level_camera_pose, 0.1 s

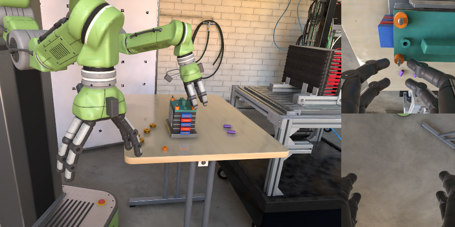R -122 259 450, 0 100 0, 74 0 68, 126, tips 18 -74 147, 18 74 147, -18 74 147, -18 -74 147. L 115 265 891, 35 94 5, -13 0 99, 26, tips 19 21 146, 18 -21 146, -18 -21 146, -18 20 146. Base. Camera 1099, 2 33 94, 100 -5 0
R469565362500600500574500568126t500500500i500500500m500500500r500500500 L529566473535594505487500599026t500500500i500500500m500500500r500500500 B500500500

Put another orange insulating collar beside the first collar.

L529568473535594505487500599026t500499500
